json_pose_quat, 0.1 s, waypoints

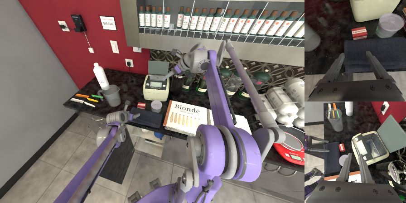R 481 -378 1190, 56 32 -77, 50 -87 0, 22. L 478 -128 966, 50 -47 -73, -69 -73 0, 70. Camera 28 -38 1573, 59 -32 -74, -48 -88 0
{"right": {"position": [0.481, -0.378, 1.190], "rotation": [0.089, -0.908, -0.241, -0.330], "gripper": 0.022}, "left": {"position": [0.478, -0.128, 0.966], "rotation": [0.135, 0.864, -0.344, 0.342], "gripper": 0.070}}

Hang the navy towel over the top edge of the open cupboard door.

{"right": {"rotation": [0.086, -0.908, -0.245, -0.329]}, "left": {"position": [0.482, -0.134, 0.946], "rotation": [0.135, 0.864, -0.344, 0.341]}}
